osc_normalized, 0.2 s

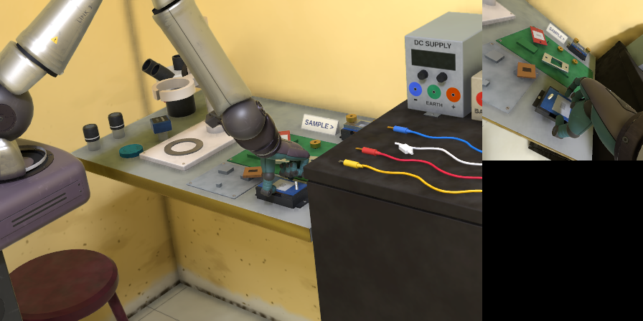R 495 -224 19, 3 8 -100, 100 -1 3, 28, tips 16 18 107, 16 78 108, 6 44 64, -10 42 57, -22 41 52. Camera -593 -1151 742, 66 63 -41, 64 -76 -13

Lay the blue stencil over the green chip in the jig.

[0.000, 0.000, 0.000, 0.000, 0.000, 0.000, 0.37, 0.000, -0.011, 0.006, -0.001, 0.007, 0.007, 0.000, -0.006, 0.026, 0.001, -0.014, 0.014, -0.002, 0.000, 0.013]
